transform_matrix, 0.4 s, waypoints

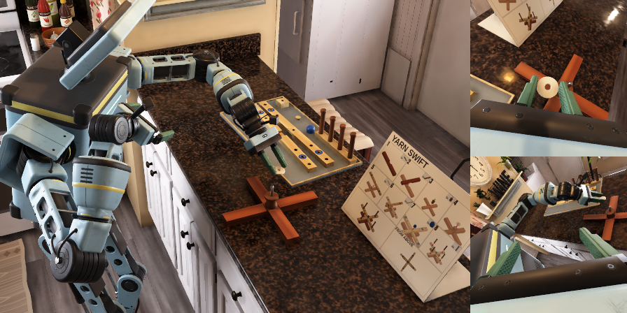R 282 -116 410, 18 90 -40, 86 -35 -39, 110. L 596 122 135, 61 -42 -67, -58 -81 -2, 39. Base. Camera 751 -1335 1209, -16 80 -58, 98 20 1
right matrix: 0.486 0.855 0.180 0.282 0.275 -0.345 0.897 -0.116 0.830 -0.386 -0.403 0.410; gripper: 0.110
left matrix: 0.536 -0.583 0.610 0.596 -0.402 -0.812 -0.424 0.122 0.743 -0.018 -0.670 0.135; gripper: 0.039
base: 0.000 0.000 0.000

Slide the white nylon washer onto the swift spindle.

right matrix: 0.486 0.855 0.181 0.281 0.276 -0.347 0.897 -0.115 0.830 -0.385 -0.404 0.410
left matrix: 0.536 -0.583 0.611 0.596 -0.401 -0.812 -0.424 0.122 0.743 -0.017 -0.669 0.135; gripper: 0.029
base: -0.040 0.060 -0.114
